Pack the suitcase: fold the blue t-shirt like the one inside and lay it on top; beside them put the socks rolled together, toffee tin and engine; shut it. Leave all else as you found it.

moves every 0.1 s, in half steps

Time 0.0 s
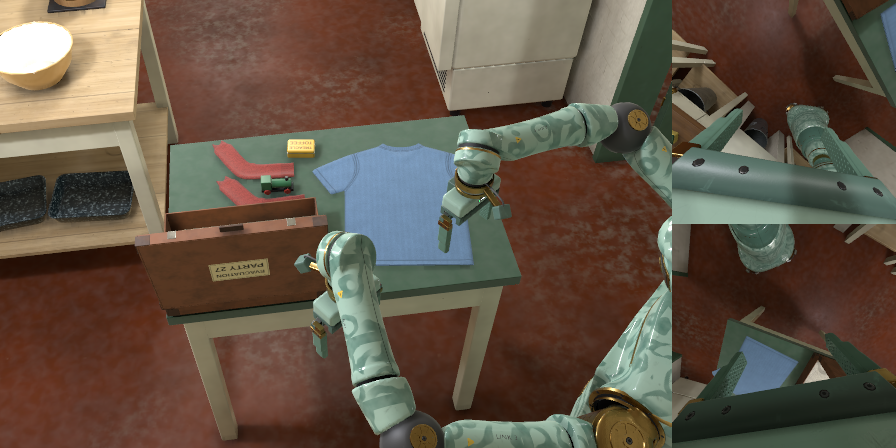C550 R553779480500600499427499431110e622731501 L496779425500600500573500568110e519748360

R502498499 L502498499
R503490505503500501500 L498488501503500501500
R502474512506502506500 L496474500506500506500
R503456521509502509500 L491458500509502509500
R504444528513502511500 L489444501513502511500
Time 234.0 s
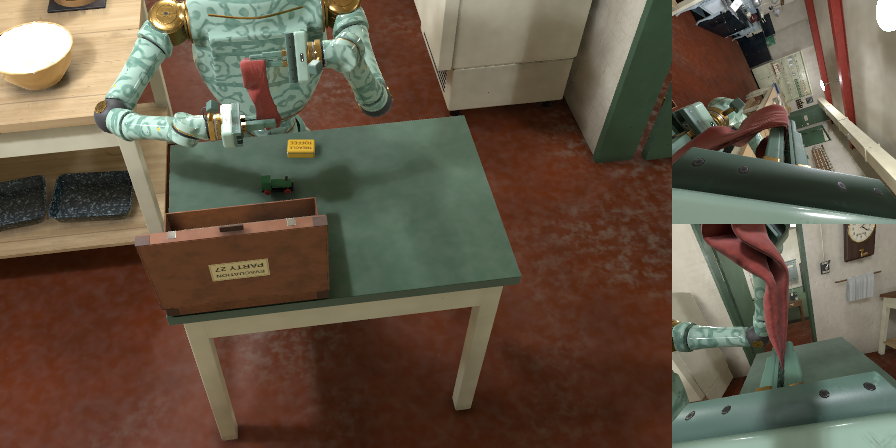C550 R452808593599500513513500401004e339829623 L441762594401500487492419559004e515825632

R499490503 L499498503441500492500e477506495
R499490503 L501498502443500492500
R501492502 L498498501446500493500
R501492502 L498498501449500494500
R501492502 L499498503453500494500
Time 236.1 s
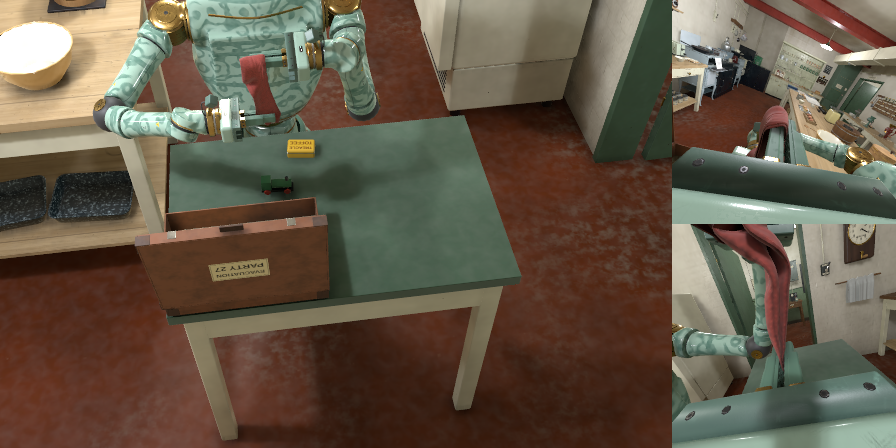C550 R452804593599499513513500401004e339827622 L441762594401500488488484598004e507827631

R500496500 L498498501470500496500
R500494500 L499498503461500496500
R501492502 L501498502456500495500
R501492502 L501498502451500495500
R501490502 L501498502449500494500e477502496
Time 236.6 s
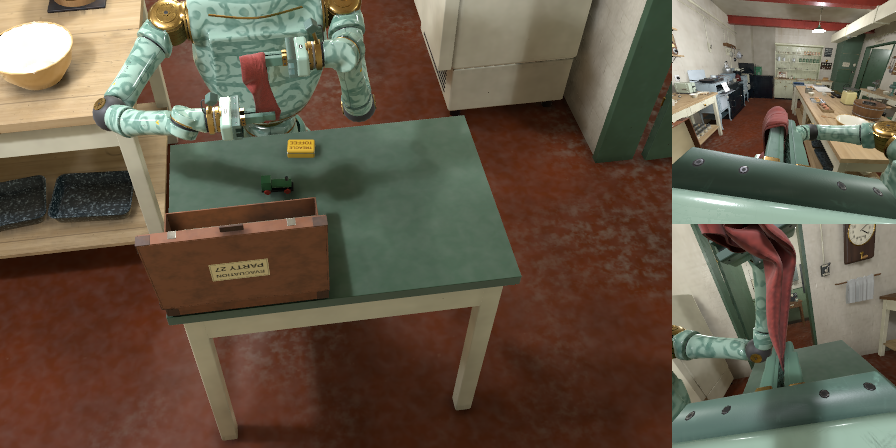C550 R452802593599499513513500401004e340826622 L441762594401500488488523597004e504828631

R501488502 L498498501445500491500
R500488500 L498498501443500492500
R501488502 L499498503439500493500
R501486502 L501498502436500492500e475502500
R501486502 L499498503433500491500
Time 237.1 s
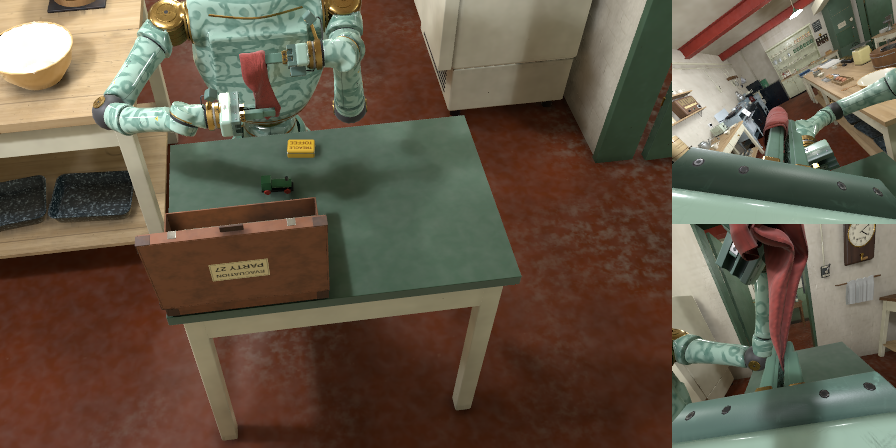C550 R452798593599500513513500401004e340824621 L441762594401500487491571570004e498828630

R500486500 L498498501432500492500
R502486499 L498498501432500492500
R502486499 L501498502429500491500e472498499
R503486501 L501498502426500490500
R501486502 L499498503426500490500
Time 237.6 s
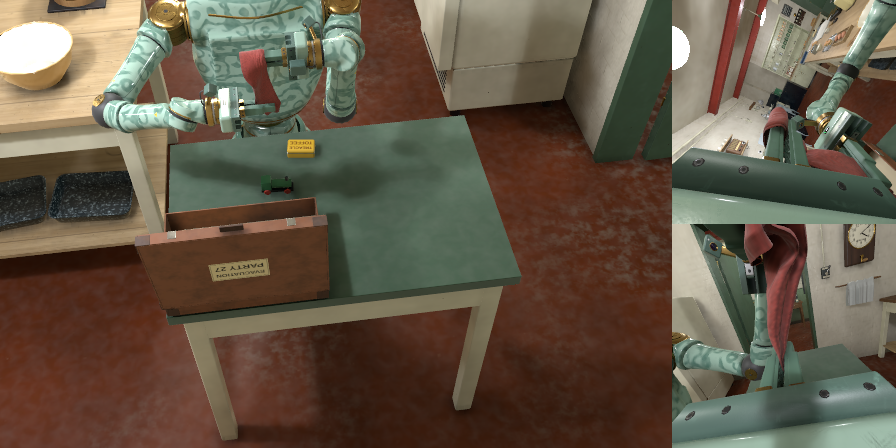C550 R452794593599499513513500401004e341821620 L441762594401500487499599512004e492828630

R501486502 L498498501429500491500
R502486499 L500498500429500491500e493498499
R500486500 L499498503428500489500
R501486502 L501498502428500489500e500500500
R499486503 L499498503429502491500e502500499
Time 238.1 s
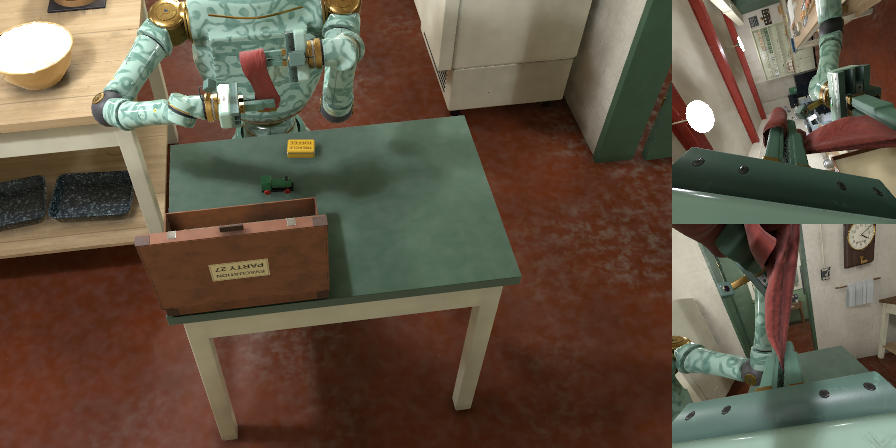C550 R453791592599499513513500401004e341819619 L441762594401501487507585448004e489828630

R501486502 L499500503430502493500
R501486502 L500500500432500492500e504502500
R501486502 L500498500436500492500
R501488502 L501498502438500491500
R499490503 L499498503439500493500
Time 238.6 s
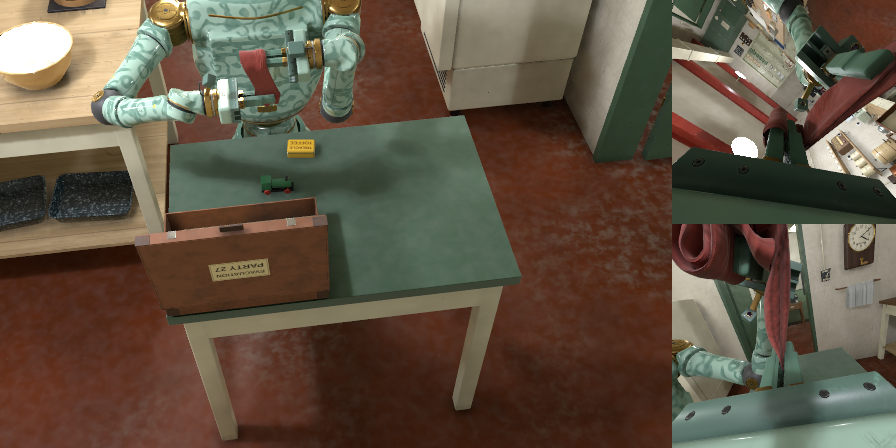C550 R453788592599500513513500401004e342817618 L441762594401501487512545412004e489828630

R498492501 L499498503443500492500
R500492500 L499498503446502493500
R501492502 L501498502451502495500e478496501
R501492502 L500498500454500495500
R499494503 L498498501459500495500
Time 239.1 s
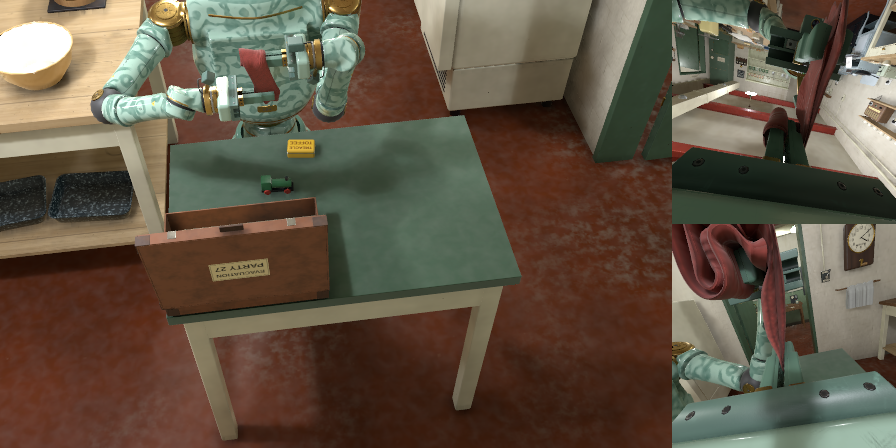C550 R453785592599499513513500401004e342816618 L441762594401500487513495401004e484827630

R499496503 L499496503466500496500
L501498502480500497500
R501498502
hold
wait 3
L499496503
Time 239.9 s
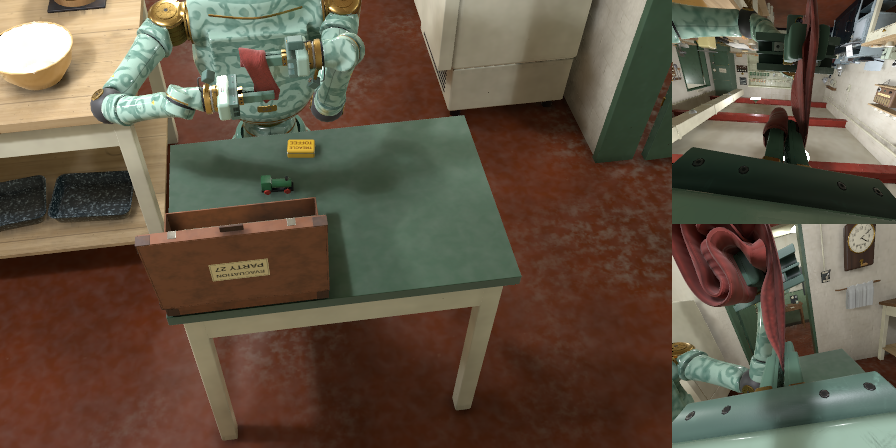C550 R453785592599499513513500401004e342816618 L441762594401500487512483402004e483827630

hold
hold
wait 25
R499500507506500503500
R498500513515500506500
R496498518519500506500
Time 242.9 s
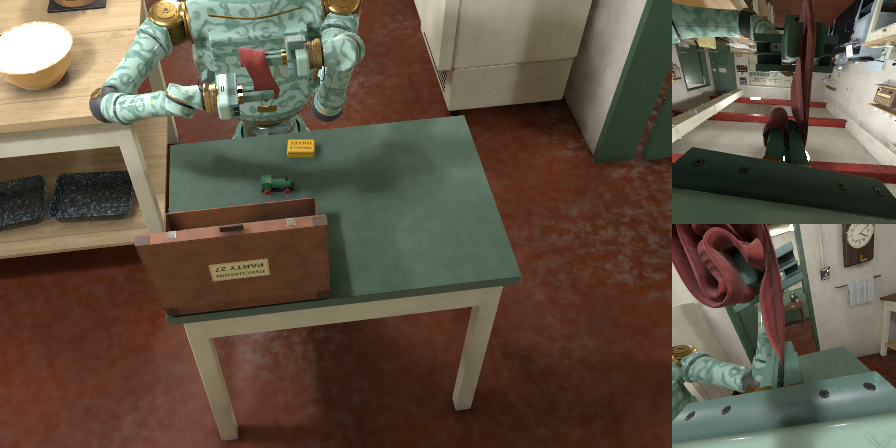C550 R452785593599500513513505401004e341815618 L441762594401500487512483402004e483827630

R496498518523498504500
R497496520524498503500
R497494520525500504500
R496492523527500503500
R496492525528500505500
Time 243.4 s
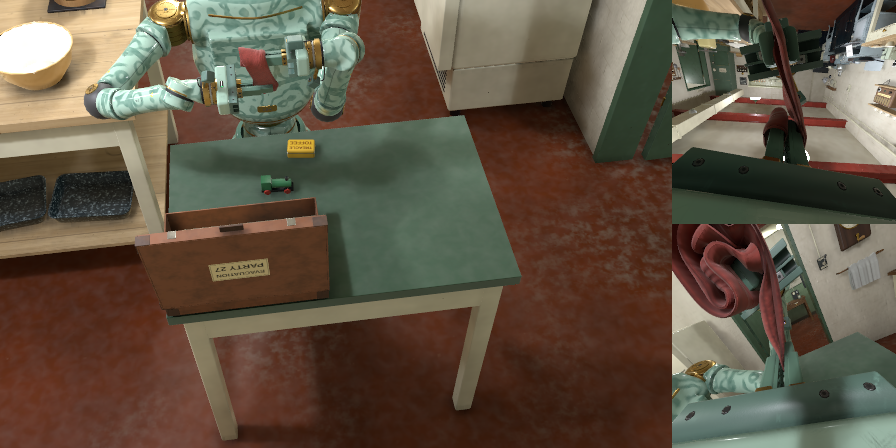C550 R452784598599500513512527405004e338812619 L441762594401500487512483402004e483827630

R496490523531500506500
R496486523532500505500
R496484523532500505500
R496482523534500504500
R495482521534500504500
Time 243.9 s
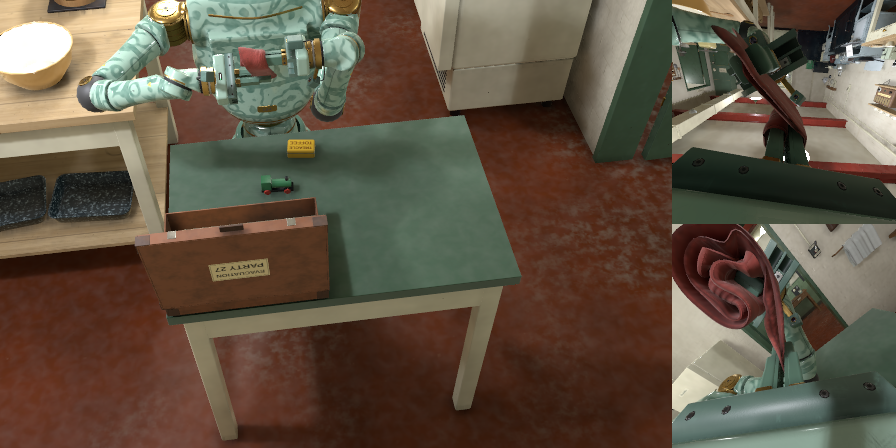C550 R451780603599501513510554417004e334807621 L441762594401500487512483402004e483827630

R494478519535500506500
R496476518537500505500
R498476517537500505500e489468506
R497474515537500505500e494464506
R496472514535500506500
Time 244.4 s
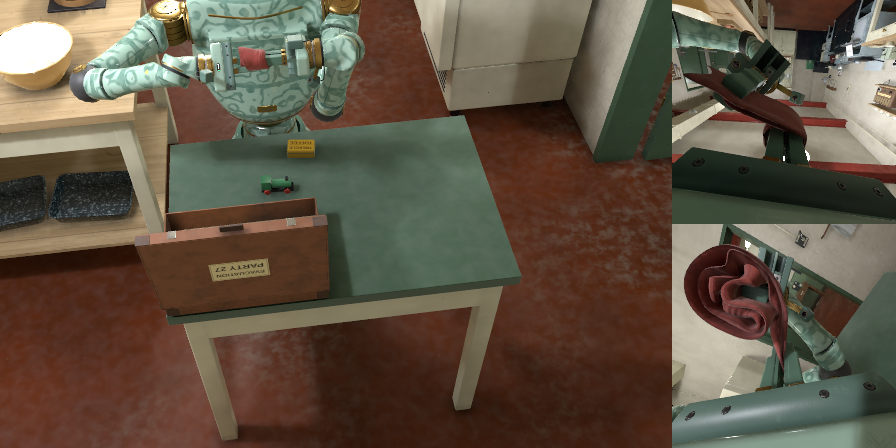C550 R450774608599500513507580440004e332799622 L441762594401500487512483402004e483827630

R498476513535500506500 L501498502503500501500
R497478511537500505500 L500500500509500500500
R498480508537500505500 L500500500513500502500
R498482508537500505500 L501498502515500503500
R499482507535500506500 L501498502517500502500
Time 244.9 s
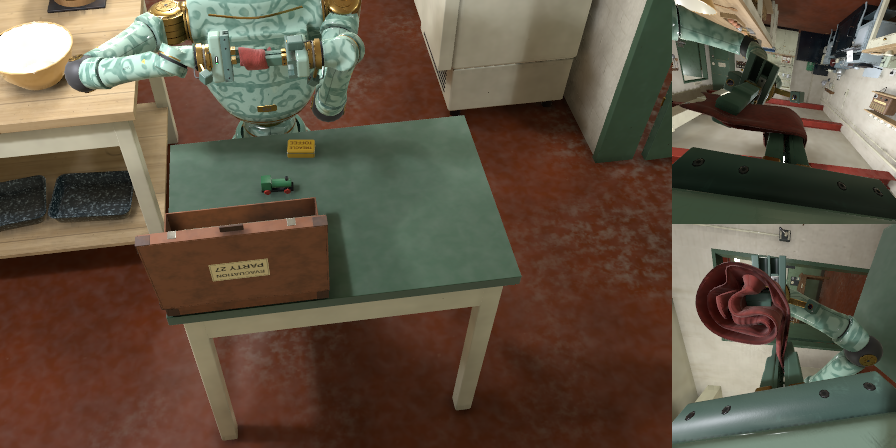C550 R449768610599501513503595470004e330793623 L441762594401500488512492401004e484827630

R498480505534500504500 L500498500517500502500
R497480504534500504500 L500500500519500501500
R496480502534500504500 L500500500520500503500
R499480503532500505500 L501500502520498503500e500502500
R499484503532500505500 L501500502520498503500
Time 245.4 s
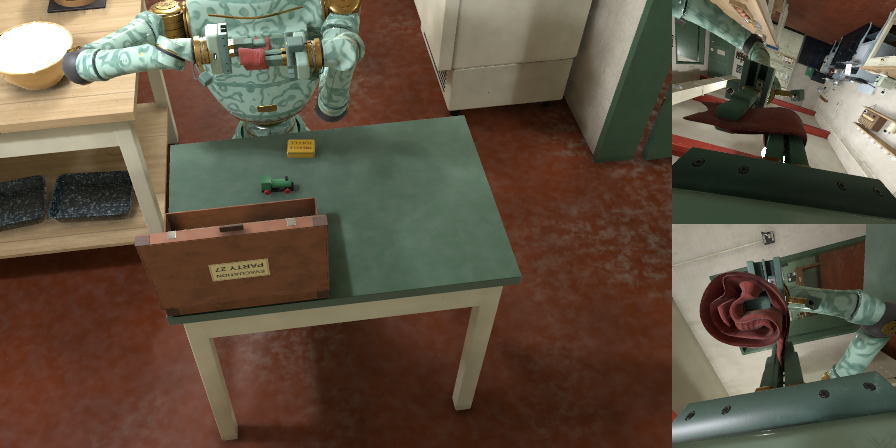C550 R449763610599501513499600502004e330787625 L441762594401500487513511401004e486827630

R498484501530500504500 L500498500520500503500
R499484498527500503500 L500498500519500501500
R499484498527500503500 L501500502517500502500
R499484498527500503500 L501500502517500502500
R499486498524500503500 L499500503517500502500
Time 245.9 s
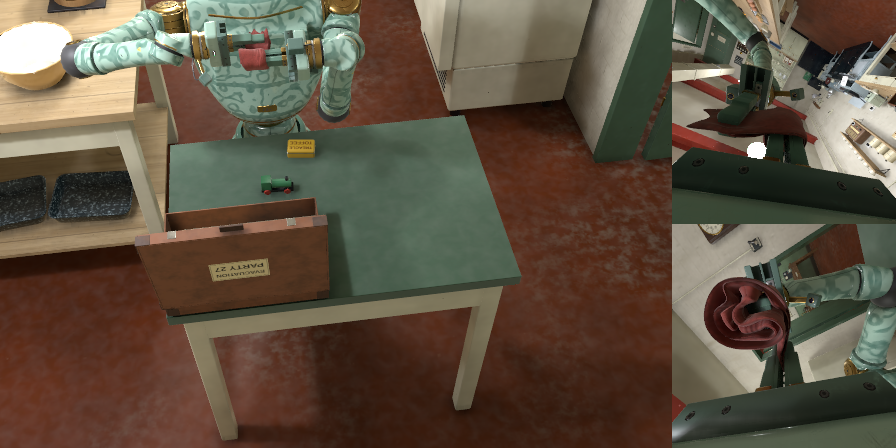C550 R448759609599501513495596528004e330783625 L441762594401500487512528405004e488828630

R499488498522500502500 L500500500515500503500
R501490497518502504500 L500500500514500501500
R501490497515502503500 L500500500512500500500
R500494500510500501500 L501498502507500501500
R499498503
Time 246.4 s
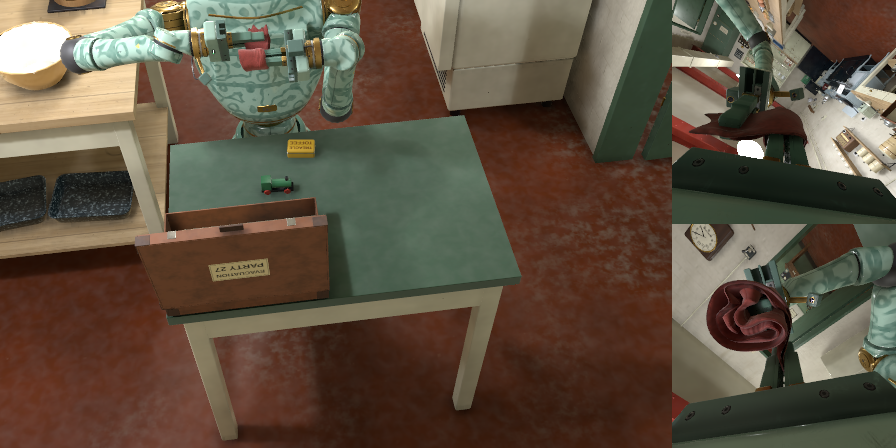C550 R448757608599501513494590542004e331781626 L441762594401501487512539409004e489828630

hold
hold
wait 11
R498494501509500500500 L501500502505500502500
R499490498516500500500 L501500502510500501500
R498488496519502501500 L500500500514500501500
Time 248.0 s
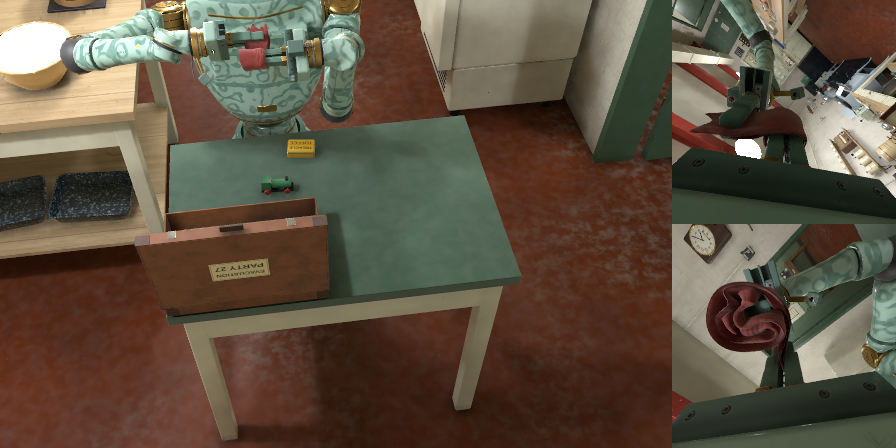C550 R448757608599500513494587548004e331781626 L441762594401500487512543411004e489828630

R500488496522500502500 L500500500517500502500
R499488494524500503500 L501500502518500504500e500502500
R499488494525500504500 L501500502520500503500
R499488494525500504500 L501500502522500502500
R499486494527500503500 L501500502522500502500
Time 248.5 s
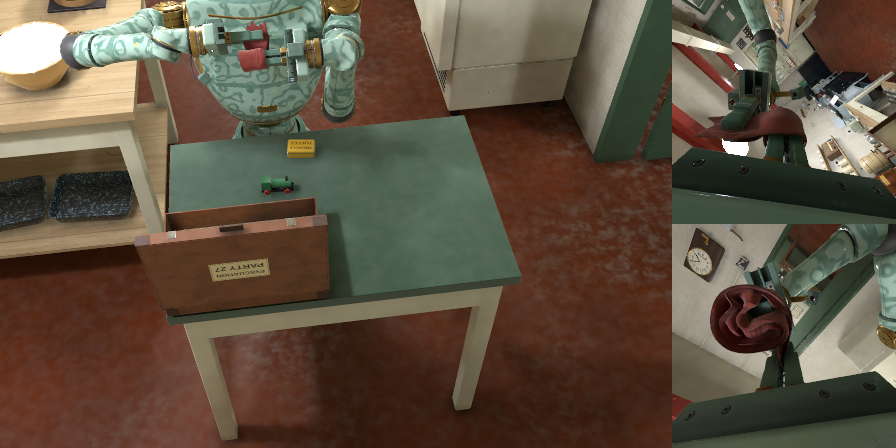C550 R448754606599500513491574566004e332778627 L441762594401500487510559420004e491828630

R500486491530502504500 L501500502524500503500
R500486488531502503500 L500500500527500503500
R500488488531500503500 L501500502527500503500
R499490487534500504500 L503500501529500502500e505502502
R499490487534500504500 L501500502530500504500
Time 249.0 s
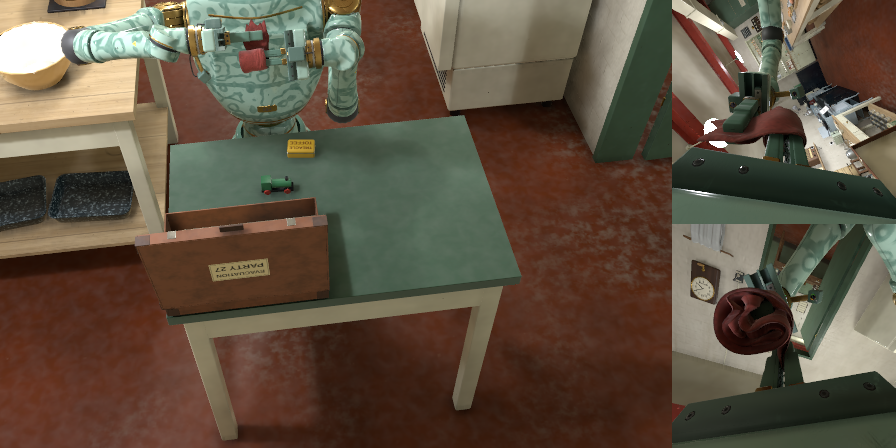C550 R448751603599500513489551585004e333774627 L441762594401501487509577436004e493828630

R501490486534500504500 L499500503530500504500
R501492486534500504500 L501500502531500503500
R502492483537502505500 L503500501534500504500
R501494486537502505500 L501500502534500504500
R501494486537500505500 L500500504534500504500
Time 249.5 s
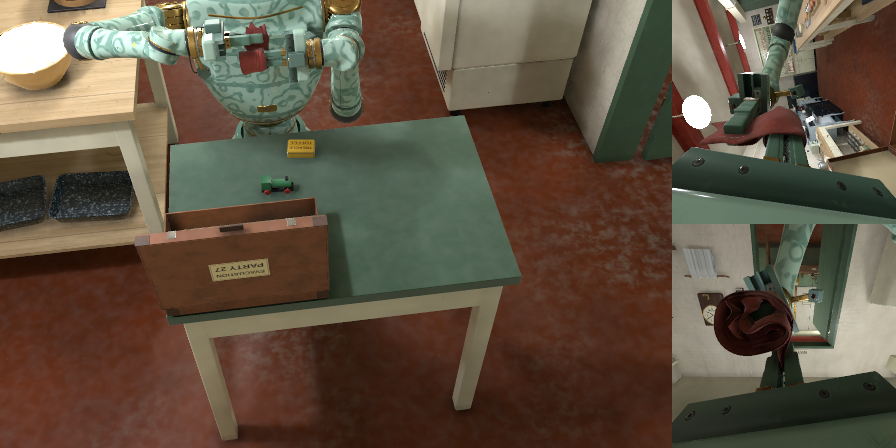C550 R449750599599500513488520597004e336771627 L441762594401501487506592462004e496828630

R500496484537500505500 L500500504534500504500
R501498481537500505500 L501500502535500506500e505502502
R502498483537500505500 L501500502535500506500
R502500483537502505500 L500500504534500504500
R500502484534502504500 L500500504534500504500
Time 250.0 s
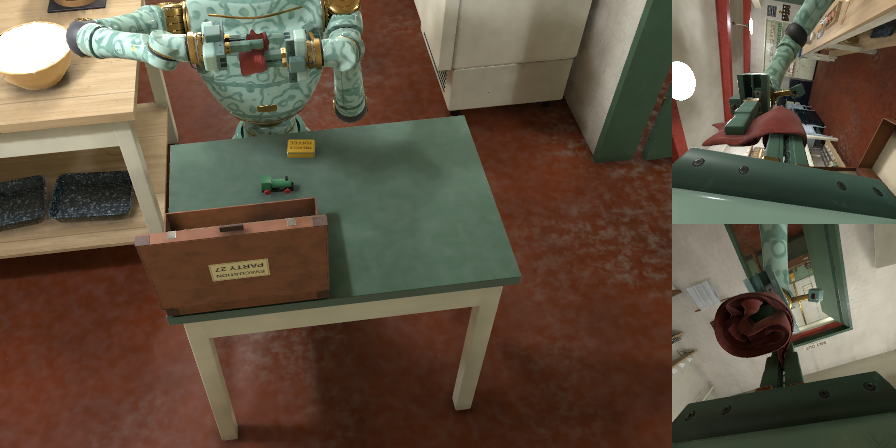C550 R449750594599500513487485598004e338768627 L441762594401501487502600493004e499828630

R500504484534502504500 L500498504535502506500
R501504486534500504500 L500498504532502505500
R501504486534500504500e510488501 L500498504532500505500
R501506486532500505500 L500498504532500505500
R501508486530502504500 L500498504532500505500
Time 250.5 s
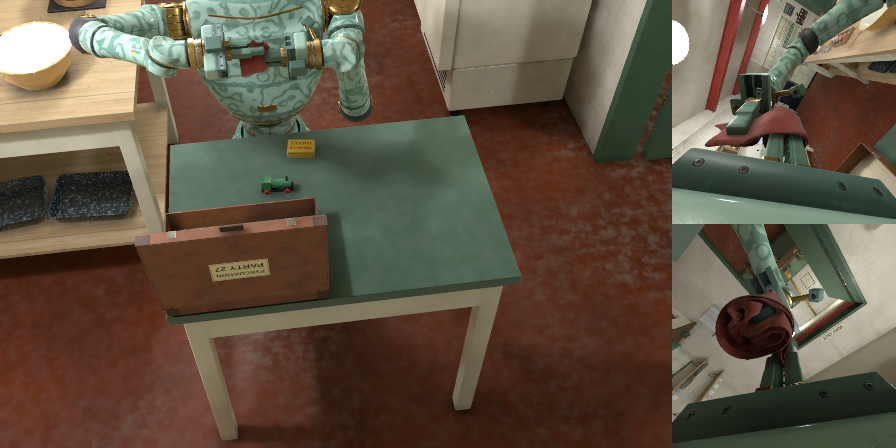C550 R450751590599500513488454588004e340766627 L441762594401500487497597525004e503828630

R500508488530502504500 L500498504531500503500e505498502
R501508490530500504500 L500498504530502504500
R500508491527500503500 L499496507527502503500
R501510490525502504500 L500498504525500504500
R500510491523500504500 L500498504524500503500
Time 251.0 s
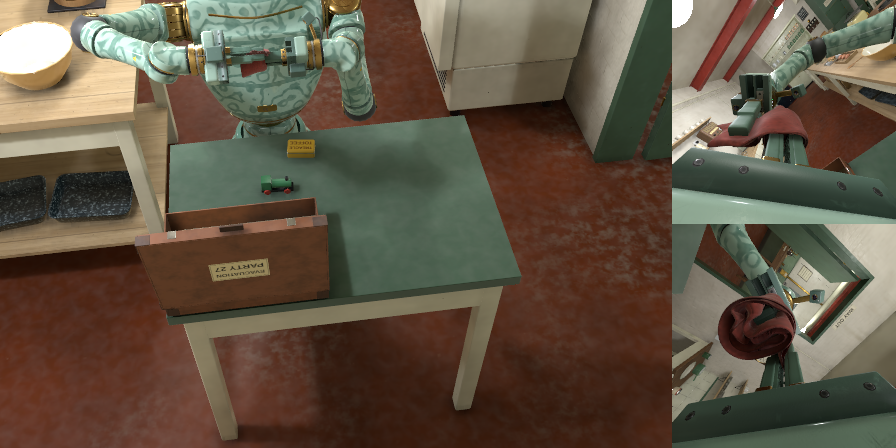C550 R450753587599500513490432573004e342765627 L441762594401501487494587550004e505827631

R499508494523500504500 L500498504523500504500
R500510496520500503500 L500496504520500503500
R502508495515502503500 L500496504518502504500
R500506496510502501500
L500496504503500501500
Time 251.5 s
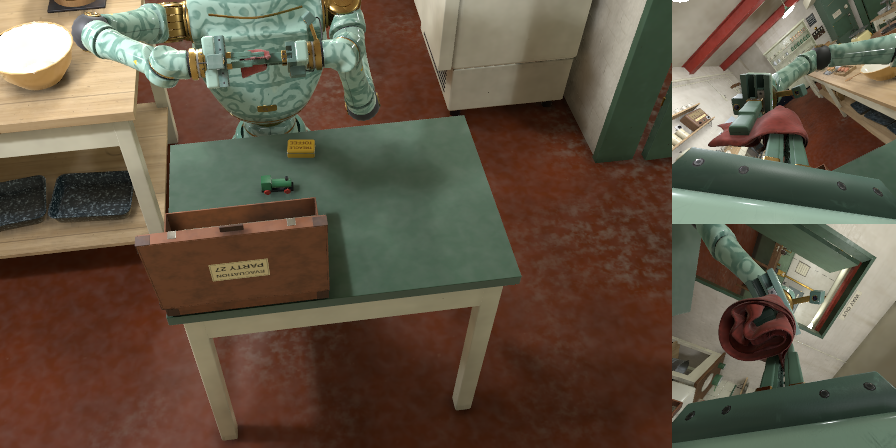C550 R450755586599500513492421561004e343765627 L441762594401500487492577563004e507827631

hold
hold
R500502500
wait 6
R499502503498500501510
R500504504498500501515
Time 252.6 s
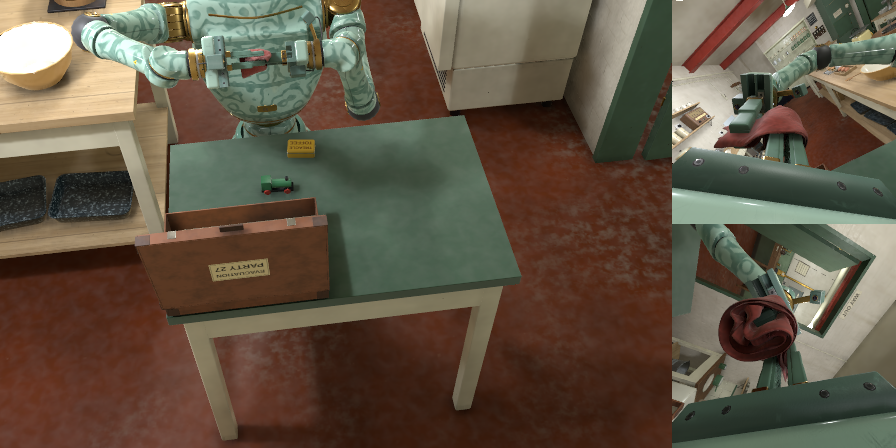C550 R450755586599500513492421561019e342765627 L441762594401501487492577564004e507827631

R499504503
R500504500500500500503
R496506493 L499498503
R491510487
R482510480493500499500
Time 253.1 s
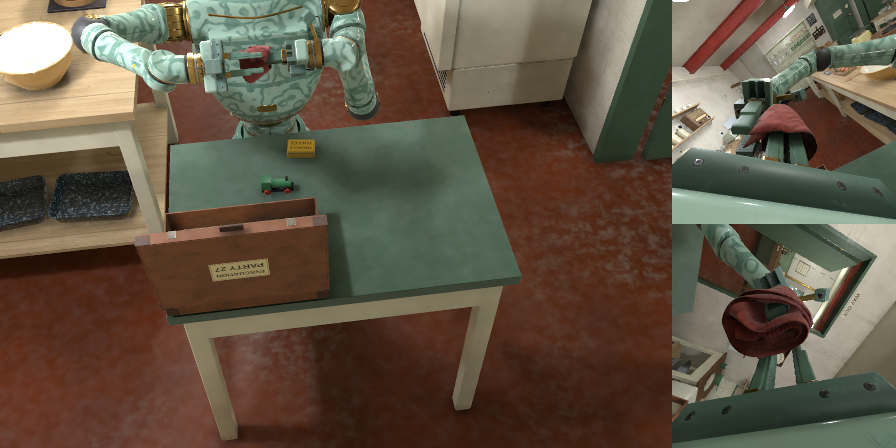C550 R449757584599500513492421561022e342766626 L441762594401501487492577563004e507827631

R476510477487500498500
R469508476483500498500
R463506475478500498500
R458502477476500497500
R454498479473500497500
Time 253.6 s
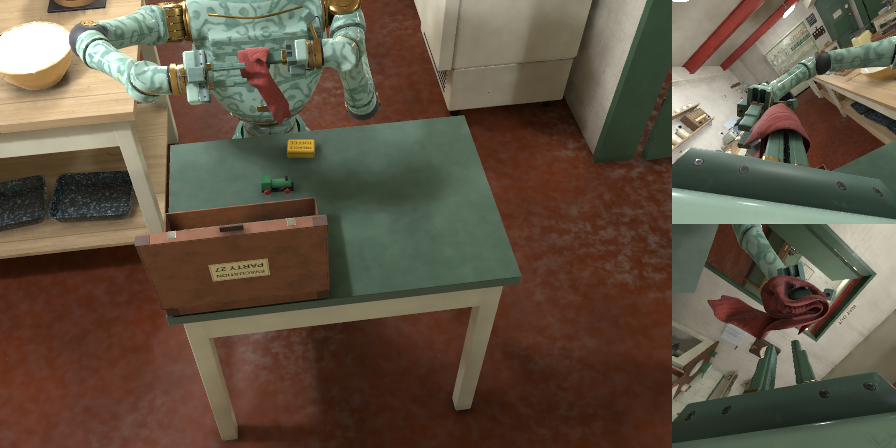C550 R441759578599500512491433573022e340770625 L441762594401501487492577563004e507827631

R452494483473500497500
R453492489473498497500
R456488495473498497500
R462488498476500497500
R473488501483500498500
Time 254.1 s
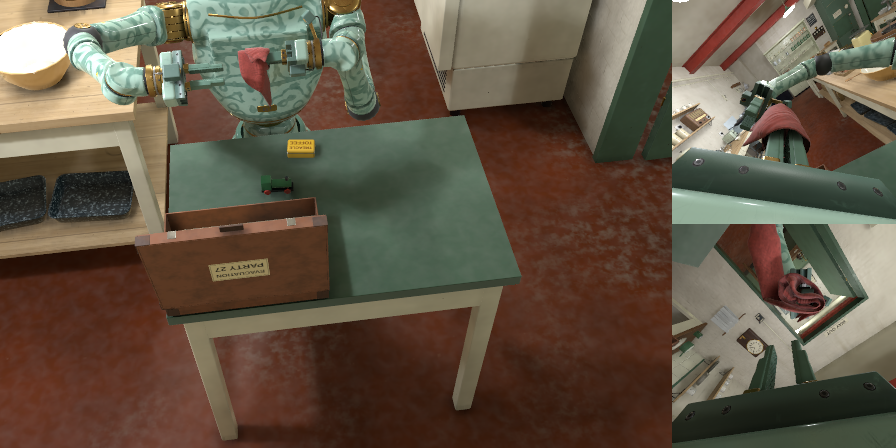C550 R428756575599500513489454588022e335772626 L441762594401501487492577563004e507827631

R480490502490500499500
R490494503495500498500
hold
hold
hold
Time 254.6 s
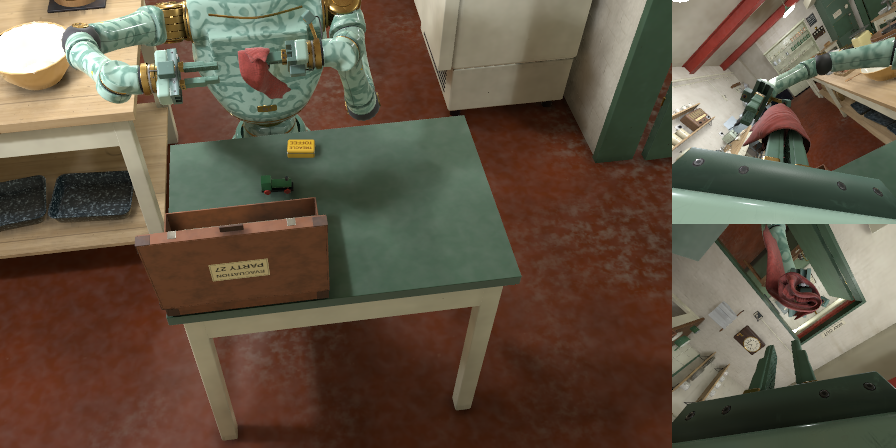C550 R426755575599499513488458590022e334773627 L441762594401501487492577563004e507827631

hold
hold
hold
hold
hold
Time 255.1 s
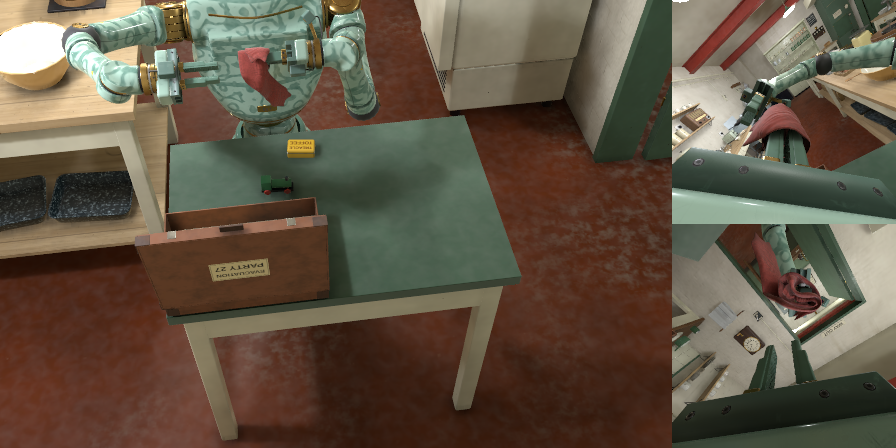C550 R426755575599499513488458590022e334773627 L441762594401501487492577563004e507827631

hold
hold
hold
hold
hold
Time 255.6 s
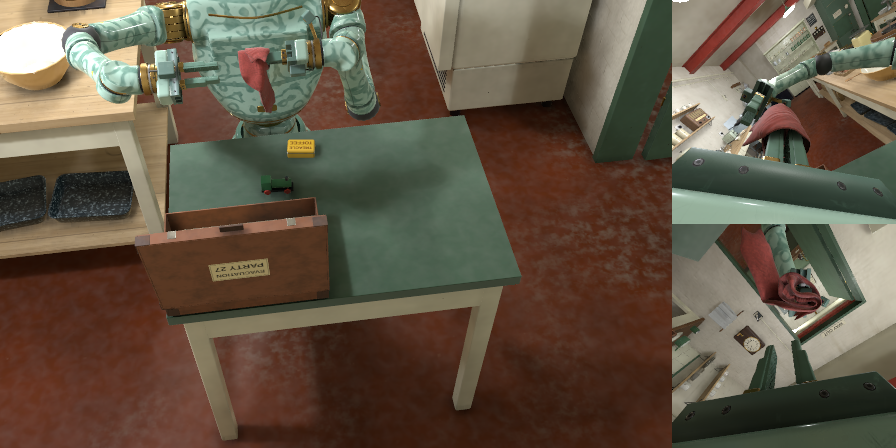C550 R426755575599499513488458590022e334773627 L441762594401501487492577563004e507827631

hold
hold
hold
hold
hold
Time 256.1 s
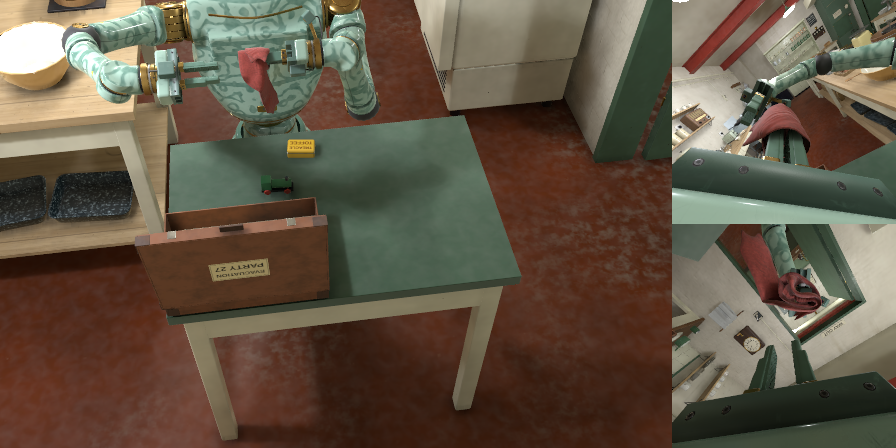C550 R426755575599499513488458590022e334773627 L441762594401501487492577563004e507827631

hold
hold
hold
hold
hold
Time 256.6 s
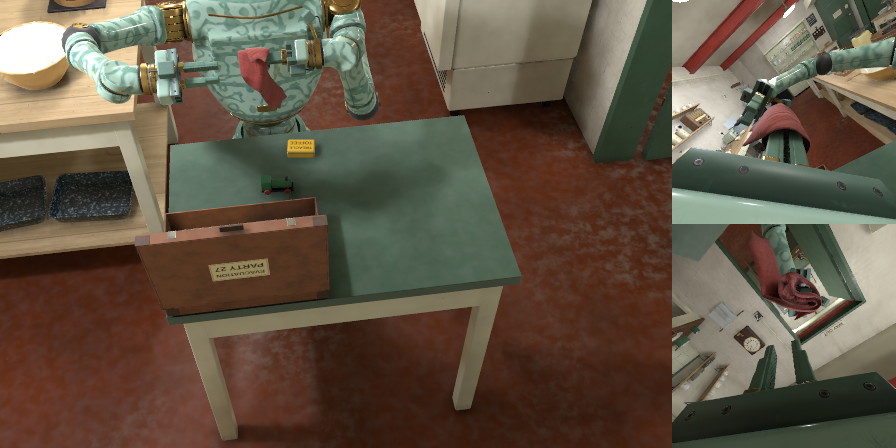C550 R426755575599499513488458590022e334773627 L441762594401501487492577563004e507827631

hold
hold
hold
hold
hold
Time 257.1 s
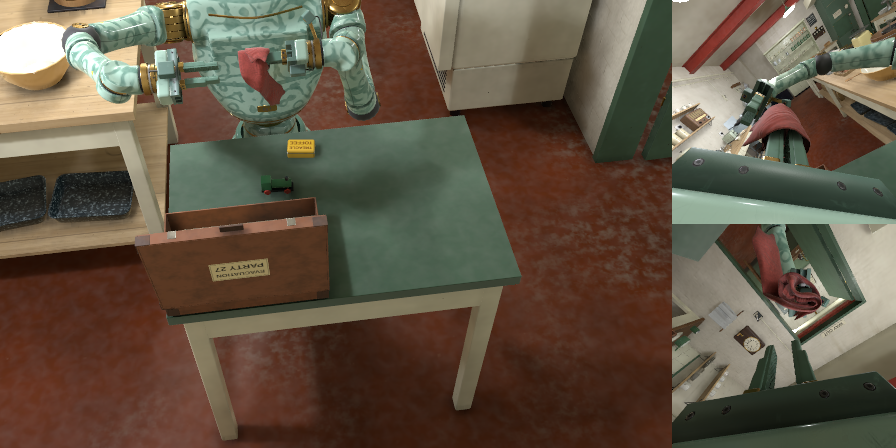C550 R426755575599499513488458590022e334773627 L441762594401501487492577563004e507827631

hold
hold
hold
hold
hold
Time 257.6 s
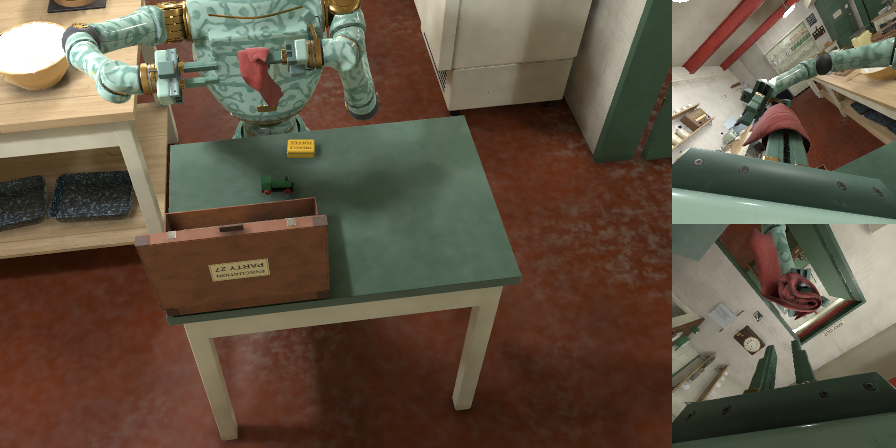C550 R426755575599499513488458590022e334773627 L441762594401501487492577563004e507827631

hold
hold
hold
hold
hold
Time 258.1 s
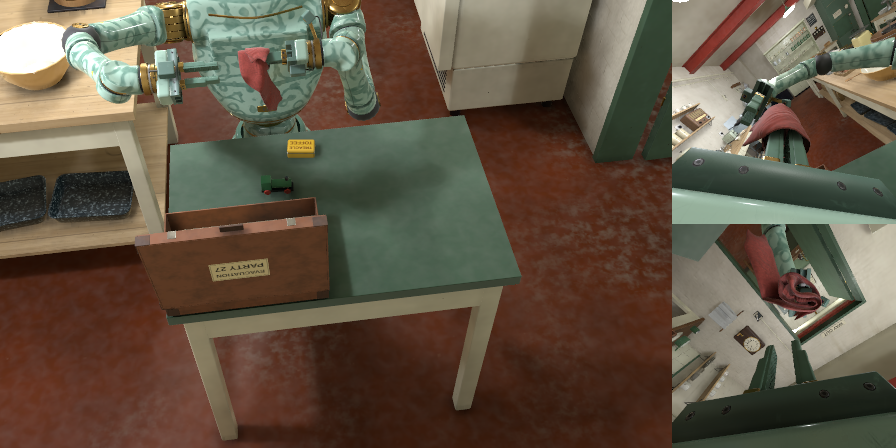C550 R426755575599499513488458590022e334773627 L441762594401501487492577563004e507827631

hold
hold
hold
hold
hold
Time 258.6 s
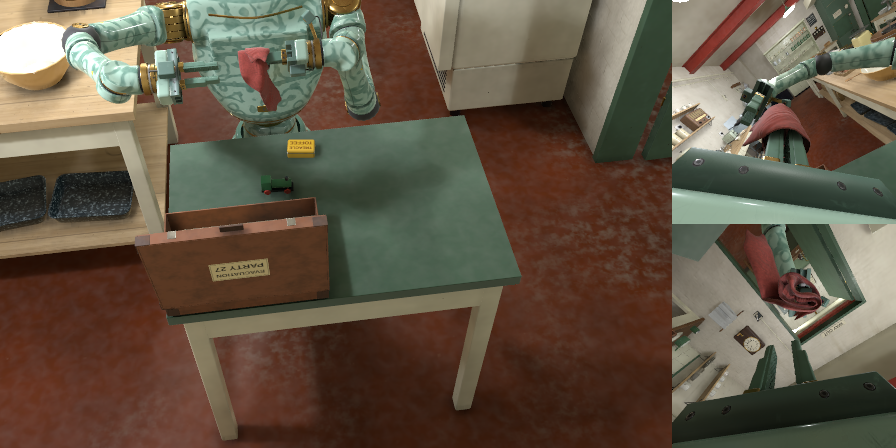C550 R426755575599499513488458590022e334773627 L441762594401501487492577563004e507827631

hold
hold
hold
hold
hold
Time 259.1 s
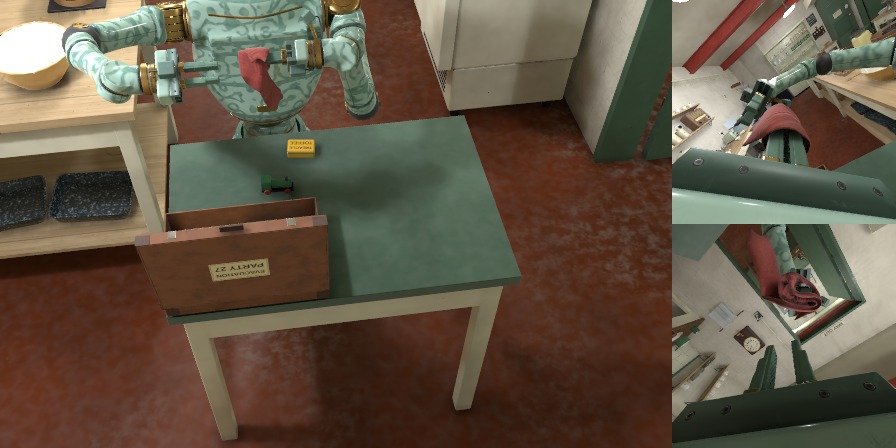C550 R426755575599499513488458590022e334773627 L441762594401501487492577563004e507827631

hold
hold
hold
hold
hold
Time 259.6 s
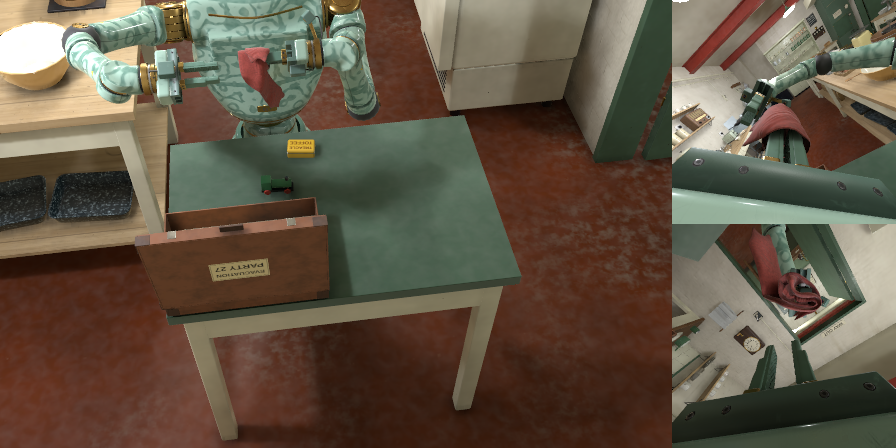C550 R426755575599499513488458590022e334773627 L441762594401501487492577563004e507827631

hold
hold
hold
hold
hold
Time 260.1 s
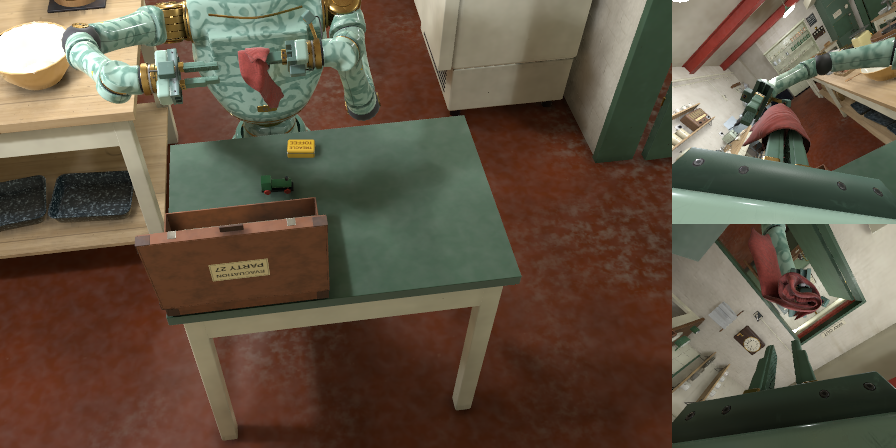C550 R426755575599499513488458590022e334773627 L441762594401501487492577563004e507827631

hold
hold
hold
hold
hold
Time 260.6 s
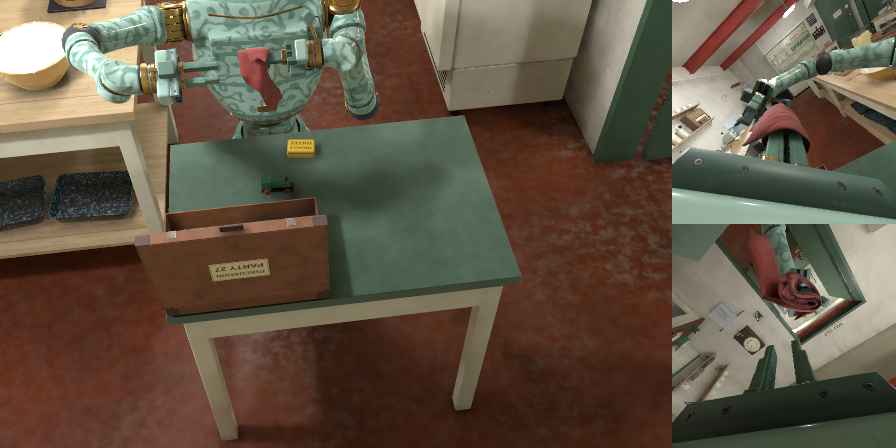C550 R426755575599499513488458590022e334773627 L441762594401501487492577563004e507827631

hold
hold
hold
hold
hold
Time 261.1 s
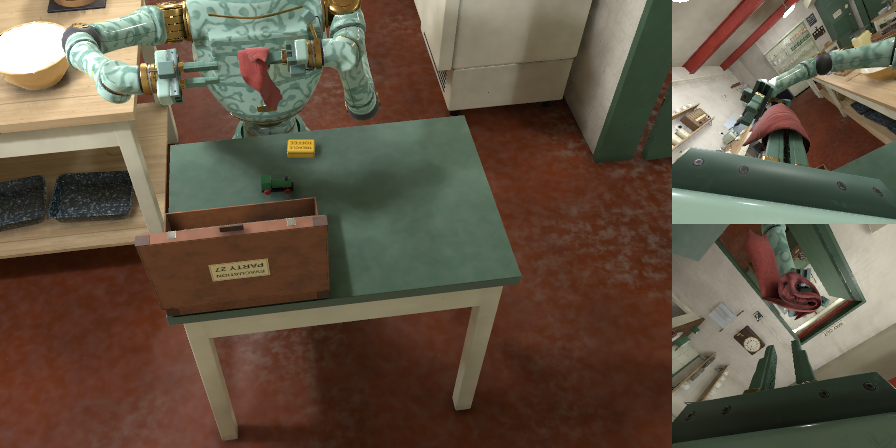C550 R426755575599499513488458590022e334773627 L441762594401501487492577563004e507827631

hold
R498502501486500499500 L501500502493500499500
R496506502470500498503 L501500502483500498500
R496510505464500497500 L499498503477500496500
R496510505463500495500 L499498503475500496500
